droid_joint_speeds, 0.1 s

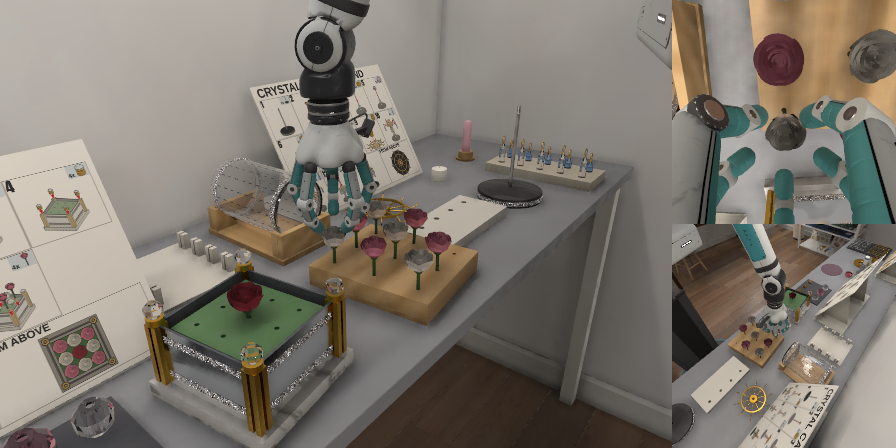R joints -10 53 105 0 22 -103, 546 83 118, -1 0 -100, -38 92 0, 54, tips 0 -35 147, 33 -10 147, 21 28 147, -20 28 146, -33 -10 147. Torso joints 880. Base. Camera 242 738 431, 38 -83 -41, -91 -40 -3

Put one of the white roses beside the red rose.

[0.00, 0.17, -0.08, 0.00, -0.10, 0.00, 0.66, 0.000, 0.000, 0.000, 0.000, 0.000, 0.000, 0.000, 0.000, 0.000, 0.000, 0.000, 0.000, 0.000, 0.000, 0.000, 0.000, 0.000, 0.000, 0.00]
